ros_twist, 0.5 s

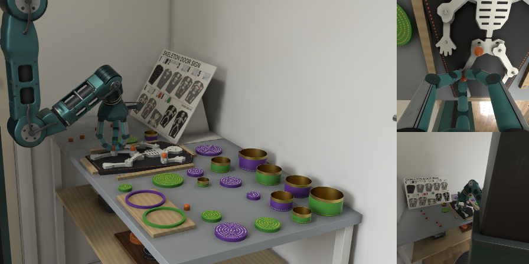R 256 206 41, 2 1 -100, 9 -100 -1, 9, tips 0 -11 152, 12 7 151, -12 7 151. Base. Camera 658 -1321 593, -9 95 -30, 99 10 4

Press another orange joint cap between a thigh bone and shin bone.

twist: {linear: {x: -0.002, y: 0.002, z: 0.050}, angular: {x: 0.00, y: 0.00, z: 0.01}}
gripper: {position: 0.012}
thumb: {thumb_x: 0.000, thumb_y: -0.040, thumb_z: 0.020}
index: {index_x: 0.050, index_y: 0.029, index_z: 0.031}
middle: {middle_x: -0.049, middle_y: 0.027, middle_z: 0.031}
cmd_vel: {linear: {x: 0.000, y: 0.000}, angular: {z: 0.000}}
